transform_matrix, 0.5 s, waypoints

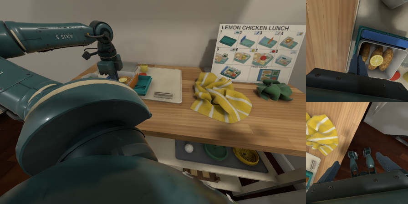R 416 -18 247, 0 0 -100, 0 -100 0, 110. L 151 528 57, 2 3 -100, 68 73 4, 3. Base. Head 58 42. Camera 74 71 321, 39 63 -67, 85 -53 0
right matrix: 1.000 0.000 0.000 0.416 0.000 -1.000 0.000 -0.018 0.000 0.000 -1.000 0.247; gripper: 0.110
left matrix: -0.729 0.684 0.023 0.151 0.685 0.728 0.034 0.528 0.007 0.041 -0.999 0.057; gripper: 0.003
base: 0.000 0.000 0.000
head: 1.012 0.732

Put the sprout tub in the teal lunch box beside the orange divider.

left matrix: -0.729 0.684 0.023 0.151 0.684 0.728 0.034 0.528 0.007 0.041 -0.999 0.070; gripper: 0.013
